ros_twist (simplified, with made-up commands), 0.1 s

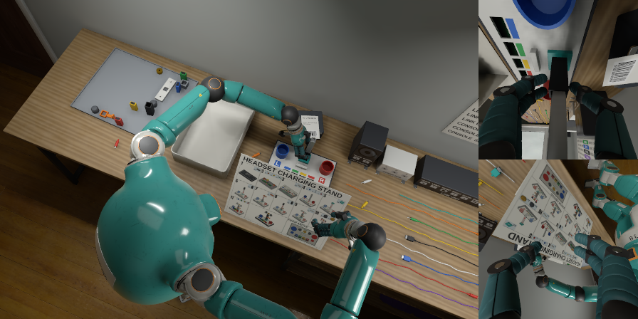R 480 -213 331, -3 49 -87, -100 -3 2, 51, tips 0 -35 146, 12 33 147, -12 33 147. L 653 101 107, 33 -37 -87, 75 66 0, 34, tips 0 26 146, 12 -25 147, -12 -25 147. Base. Camera 28 -348 1492, 23 35 -91, 89 -45 6

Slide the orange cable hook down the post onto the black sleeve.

right_twist: {linear: {x: 0.000, y: 0.000, z: 0.000}, angular: {x: 0.00, y: 0.00, z: 0.00}}
right_gripper: {position: 0.051}
right_thumb: {thumb_x: 0.000, thumb_y: 0.000, thumb_z: 0.000}
right_index: {index_x: 0.000, index_y: 0.000, index_z: 0.000}
right_middle: {middle_x: 0.000, middle_y: 0.000, middle_z: 0.000}
left_twist: {linear: {x: -0.034, y: 0.032, z: 0.075}, angular: {x: 0.00, y: 0.00, z: -0.04}}
left_gripper: {position: 0.034}
left_thumb: {thumb_x: 0.000, thumb_y: 0.000, thumb_z: 0.000}
left_index: {index_x: 0.000, index_y: 0.000, index_z: 0.000}
left_middle: {middle_x: 0.000, middle_y: 0.000, middle_z: 0.000}
cmd_vel: {linear: {x: 0.000, y: 0.000}, angular: {z: 0.00}}
